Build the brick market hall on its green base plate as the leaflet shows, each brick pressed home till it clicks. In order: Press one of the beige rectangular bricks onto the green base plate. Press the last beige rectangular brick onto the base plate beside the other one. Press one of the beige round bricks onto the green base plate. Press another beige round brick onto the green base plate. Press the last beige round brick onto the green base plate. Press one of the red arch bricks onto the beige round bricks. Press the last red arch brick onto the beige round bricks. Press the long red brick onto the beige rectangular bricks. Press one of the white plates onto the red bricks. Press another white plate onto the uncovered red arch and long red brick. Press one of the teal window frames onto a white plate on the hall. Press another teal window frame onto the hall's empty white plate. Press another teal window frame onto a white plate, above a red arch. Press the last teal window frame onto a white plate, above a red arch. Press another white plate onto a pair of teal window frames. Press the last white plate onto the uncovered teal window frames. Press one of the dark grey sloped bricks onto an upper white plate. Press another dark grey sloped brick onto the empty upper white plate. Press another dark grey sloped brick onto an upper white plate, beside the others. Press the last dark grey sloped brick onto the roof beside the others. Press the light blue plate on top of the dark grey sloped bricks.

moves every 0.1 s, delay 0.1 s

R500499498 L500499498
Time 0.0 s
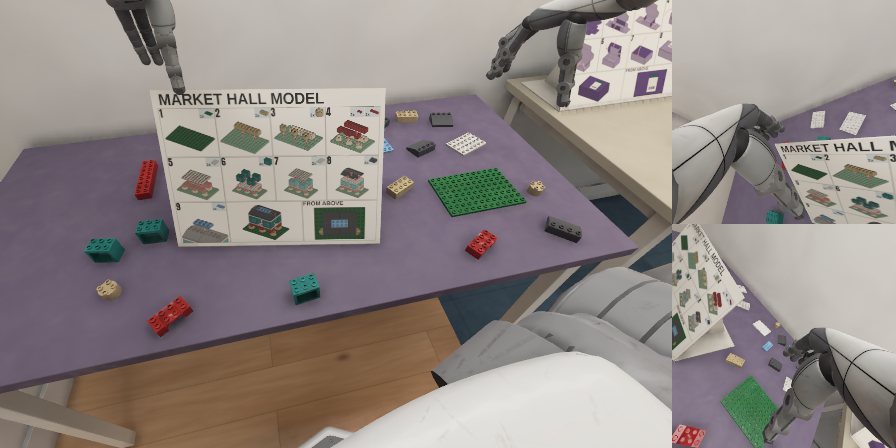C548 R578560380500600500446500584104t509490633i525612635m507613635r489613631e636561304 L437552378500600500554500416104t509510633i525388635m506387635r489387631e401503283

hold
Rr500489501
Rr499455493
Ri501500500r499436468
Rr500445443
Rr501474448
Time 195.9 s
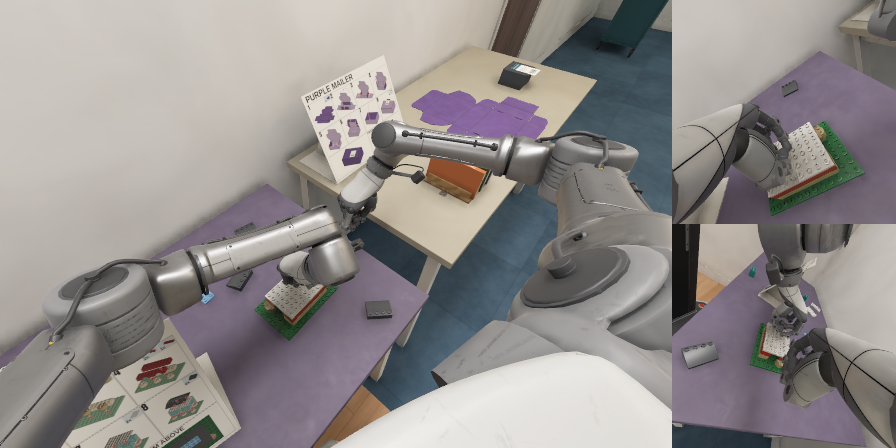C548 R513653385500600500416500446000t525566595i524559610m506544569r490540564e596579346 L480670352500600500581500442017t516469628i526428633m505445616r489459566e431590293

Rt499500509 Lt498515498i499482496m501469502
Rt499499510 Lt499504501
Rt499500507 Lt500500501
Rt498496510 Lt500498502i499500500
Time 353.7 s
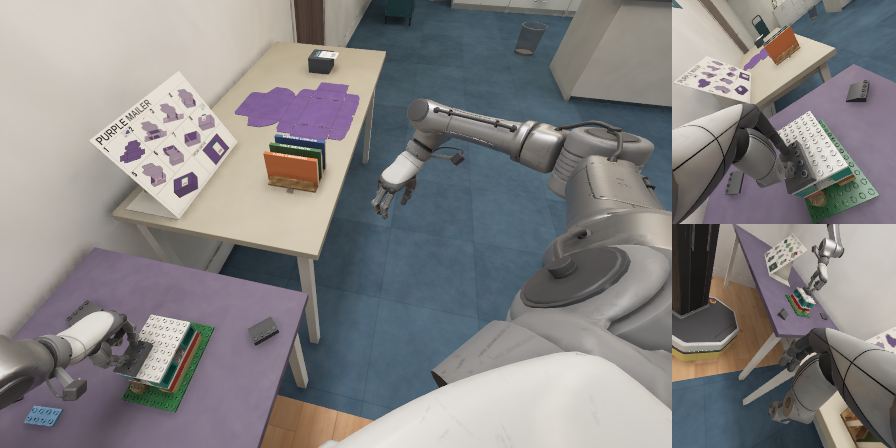C548 R539653402500600500416500446057t513514634i525587636m507588635r489543571e599575347 L396661309501600500487500401005t516465634i517435635m507453581r489457572e352568219

L500515498
L500518498
L499519498t500500501i500498501
Lt500498500i500502500m500500499r500500499
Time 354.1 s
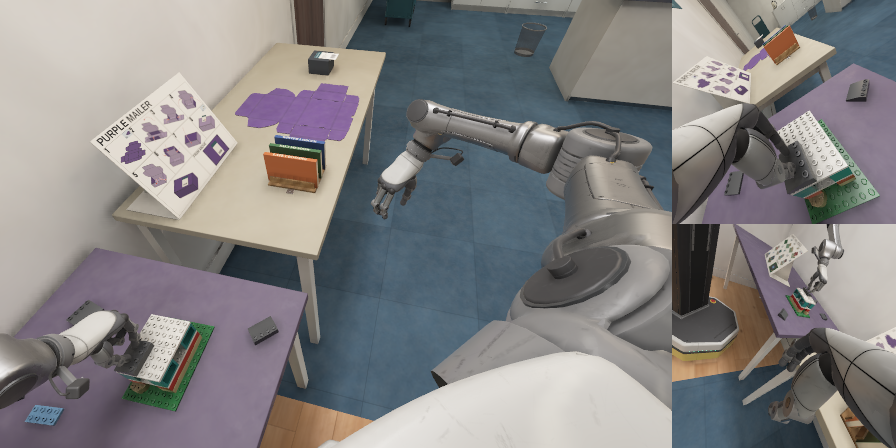C548 R539653402499600500416500446057t513514634i525587636m507588635r489543571e597576348 L395662310500600500486500401005t516465634i517436635m507453581r489457572e352569221

L501518497t500494499i501506498m500500497r500500497
Lt501490498i502508497m500500496
Lt501491498i501507498r500500497
Lt501491498i501504499m500500497r500500497
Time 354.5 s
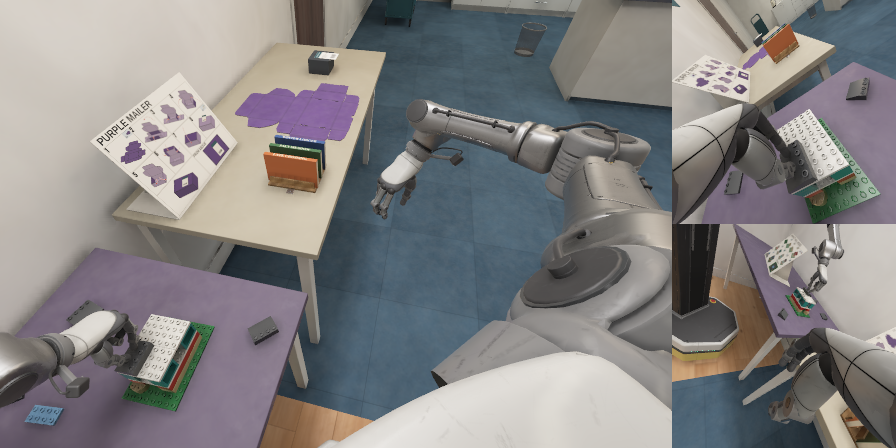C548 R539653402500600500416500446057t513514634i525587636m507588635r489543571e597576348 L395662310500600499486499401000t516464633i518442633m507452578r489457569e352569222

Lt500490498i500503499m500500497r500500497
Lt499502502i498491503m500501504r500500504
Lt499503502i498489503m500501504
Li498490503
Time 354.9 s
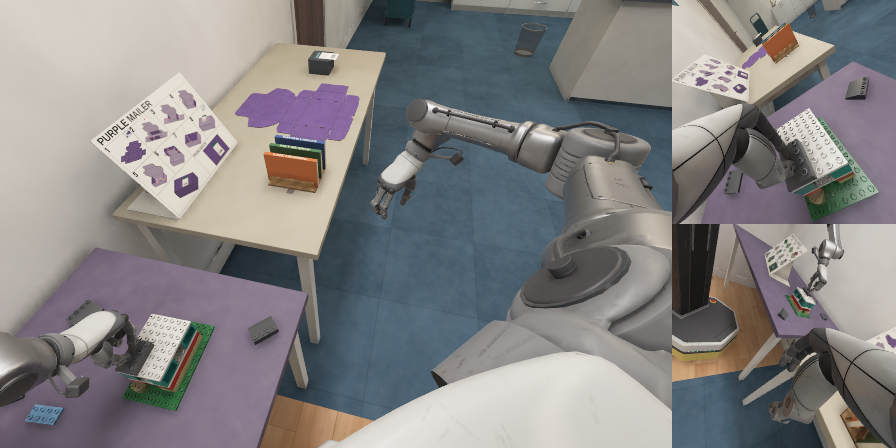C548 R539653402500600500416500446057t513514634i525587636m507588635r489543571e597576348 L395662310500600499486499401000t516463633i518442634m507453577r489457569e352569222

L501517497t499506502i498489502m500500501
L501515497t499506502i498488502
L501512496t499506502i498487502
L501508496t499507502i499489501
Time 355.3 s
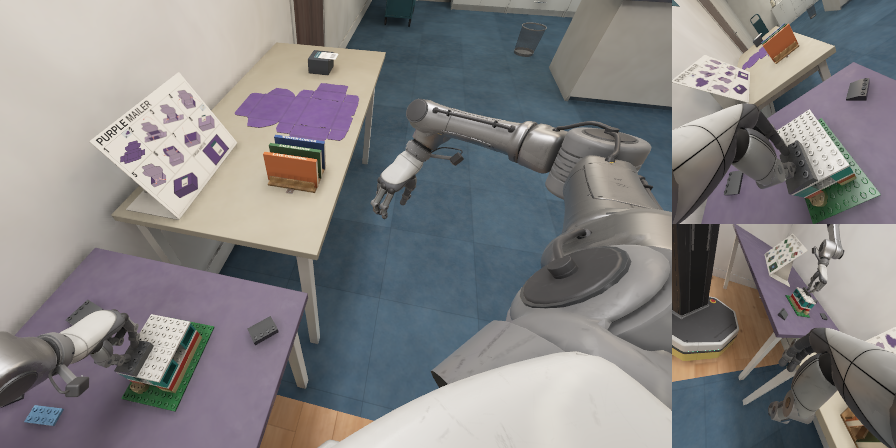C548 R539653402500600500416500446057t513514634i525587636m507588635r489543571e597576348 L395662310500600499486499401005t516465634i517434635m507453580r489457572e352569221

L501501496i499491501
L502493497t498508502
L503480498i500499500
L504468500t500500499i500505500
